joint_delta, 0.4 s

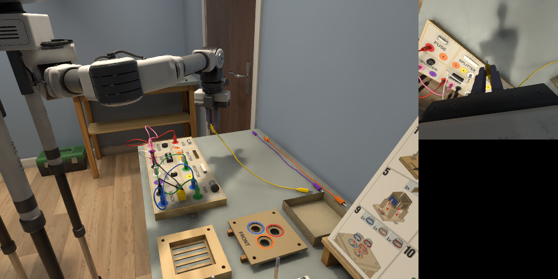R joints 65 97 -88 112 -84 89 -8, 695 -70 946, 0 -1 -100, 82 -57 0, 12. Torso joints 649. Base. Camera 455 -869 1285, 25 87 -43, 96 -28 -3

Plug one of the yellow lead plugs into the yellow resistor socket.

R537561470529546595579488
